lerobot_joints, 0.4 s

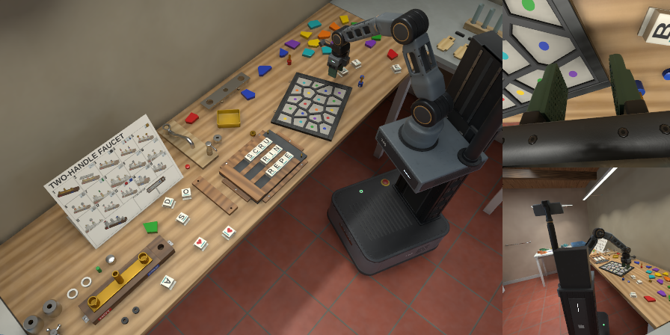R joints 73 32 101 1 47 -14, 200 -447 87, 1 0 -100, -86 -50 -1, 45. Torso joints 516. Base. Camera 1080 772 1419, -20 -54 -82, -93 37 -1
{"j1.pos": 72.9, "j2.pos": 31.8, "j3.pos": 101.0, "j4.pos": 1.0, "j5.pos": 46.9, "j6.pos": -13.8, "grip.pos": 48, "t1.pos": 516.0, "forward.pos": 0.0, "left.pos": 0.0, "turn_left.pos": 0.0}

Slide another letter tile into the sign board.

{"j1.pos": 82.3, "j2.pos": 37.8, "j3.pos": 92.6, "j4.pos": 0.0, "j5.pos": 49.3, "j6.pos": -6.8, "grip.pos": 48, "t1.pos": 516.0, "forward.pos": -0.1, "left.pos": 0.0, "turn_left.pos": 0.0}
